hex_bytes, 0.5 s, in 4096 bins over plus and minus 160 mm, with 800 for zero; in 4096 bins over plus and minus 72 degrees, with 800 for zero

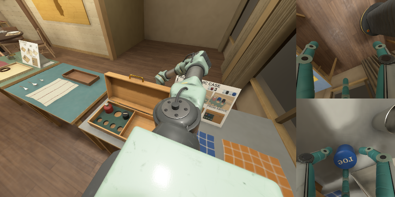R 94 645 597, -1 100 -2, 99 1 11, 76, tips 0 -46 147, 40 23 146, -40 23 147. L -328 284 -591, 0 100 0, 39 0 92, 142, tips 0 82 147, 71 -41 147, -71 -41 147. Base. Head -67 46. Camera 1480, 0 72 70, 100 0 0

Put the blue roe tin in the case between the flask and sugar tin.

8008008008008008008978008418007CA7D68008377D9800800800800800800800000800800800800800800800800800800800800800800
